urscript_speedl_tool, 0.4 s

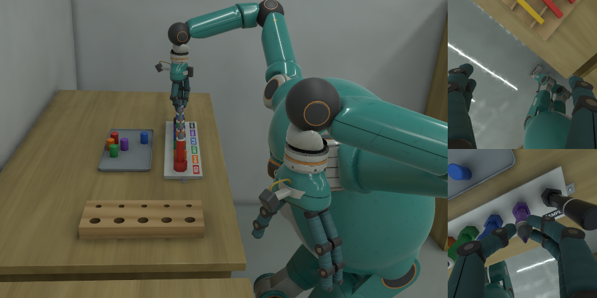R -120 538 1564, 1 100 5, 28 -5 96, 14, tips 0 -16 145, 12 14 146, -12 16 147. L 128 439 618, 0 100 0, -65 0 76, 126, tips 0 75 145, 12 -74 147, -12 -74 147. Base. Camera 653, 2 40 91, 100 -5 0

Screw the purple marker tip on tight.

speedl(in_tool([0.003, 0.000, 0.000, 0.01, -0.07, 1.59]), a=5) # right
rq_move(254) # right
set_thumb([0.000, -0.004, 0.002]) # right
set_index([0.000, 0.004, 0.002]) # right
set_middle([0.000, -0.005, -0.004]) # right
speedl(in_tool([0.000, 0.000, 0.000, 0.00, 0.00, 0.00]), a=5) # left
rq_move(0) # left
set_thumb([0.000, 0.000, 0.000]) # left
set_index([0.000, 0.000, 0.000]) # left
set_middle([0.000, 0.000, 0.000]) # left
set_base([0.000, 0.000, 0.000])
